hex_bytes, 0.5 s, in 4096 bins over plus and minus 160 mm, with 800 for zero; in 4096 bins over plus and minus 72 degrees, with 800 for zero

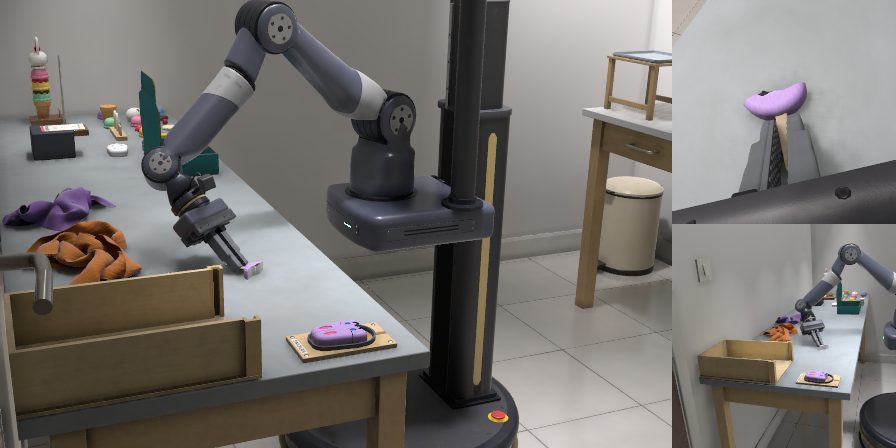R -173 554 1479, 64 70 -33, -48 2 -88, 9. Base. Camera 1321, 0 31 95, 100 -1 0

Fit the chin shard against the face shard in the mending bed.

8E17FE73C7FD7FB7E9F27800800800
